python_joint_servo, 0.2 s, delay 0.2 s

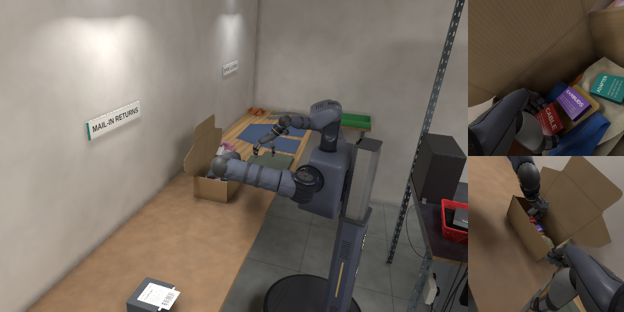R joints 94 74 -81 124 90 -63 13, 460 -235 963, 1 1 -100, 78 63 1, 80, tips 15 -1 124, 21 94 125, 3 94 125, -13 95 122, -28 96 107. L joints 99 20 -111 94 56 -70 95, 605 49 843, 2 0 -100, -99 -16 -2, 55, tips 16 -11 125, 21 -82 125, 4 -81 126, -12 -81 122, -27 -78 109. Torso joints 591. Base. Camera -299 1369 1742, 47 -78 -41, -85 -52 3
right.servo_j([1.638, 1.299, -1.416, 2.169, 1.575, -1.096, 0.222])
right.gripper.move(0.080)
right.move_thumb(0.015, -0.001, 0.124)
right.move_index(0.021, 0.094, 0.125)
right.move_middle(0.003, 0.094, 0.125)
right.move_ring(-0.013, 0.095, 0.122)
right.move_little(-0.028, 0.096, 0.107)
left.servo_j([1.720, 0.351, -1.933, 1.649, 0.985, -1.225, 1.652])
left.gripper.move(0.055)
left.move_thumb(0.016, -0.011, 0.125)
left.move_index(0.021, -0.082, 0.125)
left.move_middle(0.004, -0.081, 0.126)
left.move_ring(-0.012, -0.081, 0.122)
left.move_little(-0.027, -0.078, 0.109)
torso.move(0.591)
base.move(0.000, 0.000, 0.000)

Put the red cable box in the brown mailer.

right.move_middle(0.004, 0.093, 0.125)
right.move_little(-0.028, 0.096, 0.106)
left.servo_j([1.713, 0.353, -1.936, 1.652, 0.976, -1.222, 1.658])
left.gripper.move(0.040)
left.move_thumb(0.015, -0.024, 0.124)
left.move_index(0.020, -0.076, 0.125)
left.move_middle(0.004, -0.077, 0.124)
left.move_ring(-0.012, -0.079, 0.122)
